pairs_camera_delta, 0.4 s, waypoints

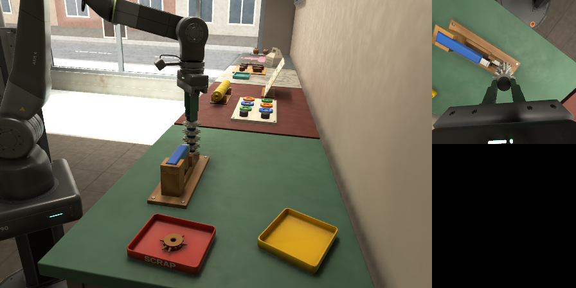R -71 -84 886, -4 92 39, -44 -36 82, 28. Base. Camera 1277, 4 -92 -38

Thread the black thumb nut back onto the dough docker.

position x=+0 y=+2 z=+1 rotation rx=-0.1 ry=+0.2 rz=+0.2 grip=+15 | base forward=+0 left=+0 turn_left=+0.0
